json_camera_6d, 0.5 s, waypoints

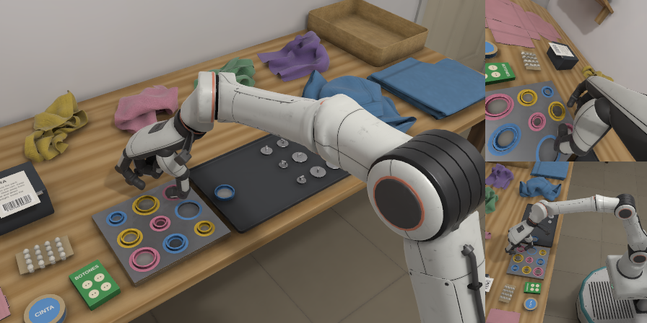R -184 66 995, -2 76 65, -94 -23 24, 28, tips 23 32 156, 24 102 157, 9 62 98, -14 59 84, -31 57 77. Camera 1529, 2 -76 -65
{"arm": {"position": [-0.184, 0.066, 0.995], "rotation": [-0.337, 0.606, -0.720, -0.941, -0.232, 0.244], "gripper": 0.028, "thumb": [0.023, 0.032, 0.156], "index": [0.024, 0.102, 0.157], "middle": [0.009, 0.062, 0.098], "ring": [-0.014, 0.059, 0.084], "little": [-0.031, 0.057, 0.077]}}

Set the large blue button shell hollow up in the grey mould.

{"arm": {"position": [-0.044, 0.048, 1.032], "rotation": [-0.473, 0.564, -0.677, -0.881, -0.317, 0.352], "gripper": 0.029, "thumb": [0.023, 0.031, 0.156], "index": [0.023, 0.102, 0.157], "middle": [0.009, 0.062, 0.105], "ring": [-0.014, 0.058, 0.092], "little": [-0.031, 0.056, 0.083]}}
